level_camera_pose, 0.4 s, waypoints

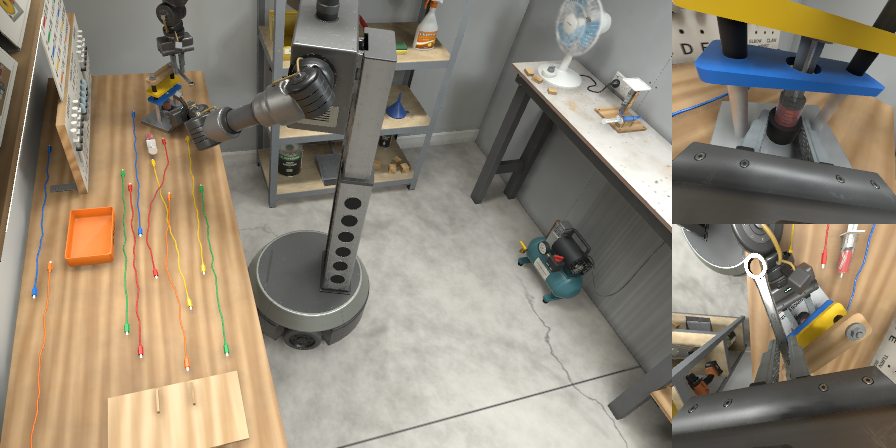R -440 988 1607, 0 100 1, -82 1 -57, 14. L -497 1163 1603, -74 33 58, 62 0 79, 40. Base. Camera 2050, 9 73 68, 99 -12 0
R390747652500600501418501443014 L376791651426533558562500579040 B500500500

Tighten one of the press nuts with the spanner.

R387748650499600500410500457007 L376792651426534558562500579025
